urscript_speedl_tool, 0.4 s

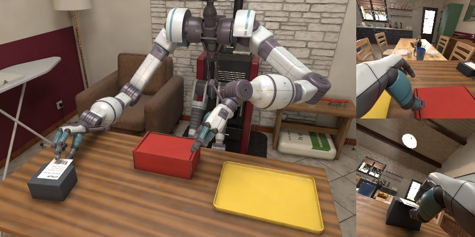R -445 614 824, -12 54 -83, -27 -82 -50, 14, tips 22 33 153, 23 82 155, 9 55 93. L 60 544 821, -60 80 -1, 13 11 99, 50, tips 21 -10 153, 21 -106 155, 9 -55 93. Base. Camera 699, 0 48 88, 100 1 0

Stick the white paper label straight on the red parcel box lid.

speedl(in_tool([0.000, 0.000, 0.000, 0.00, 0.00, 0.00]), a=5) # right
rq_move(245) # right
set_thumb([0.000, 0.015, 0.000]) # right
set_index([0.003, -0.019, 0.000]) # right
set_middle([0.000, 0.000, 0.000]) # right
speedl(in_tool([0.000, 0.000, 0.000, 0.00, 0.00, 0.00]), a=5) # left
rq_move(149) # left
set_thumb([0.000, 0.000, 0.000]) # left
set_index([0.000, 0.000, 0.000]) # left
set_middle([0.000, 0.000, 0.000]) # left
set_base([0.000, 0.000, 0.000])
